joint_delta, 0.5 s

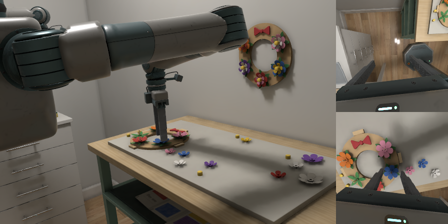R joints 95 23 -106 114 -92 75 -60, 507 -50 61, 0 0 -100, -48 -88 0, 63. L joints 17 113 -5 129 115 -86 34, 353 475 274, 0 0 -100, 0 -100 0, 128. Torso joints 683. Base. Camera -174 -881 401, 64 73 -23, 74 -67 -9

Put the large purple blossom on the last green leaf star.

R534642487488529510387500 L500501501498502499499500 T498 B500500500
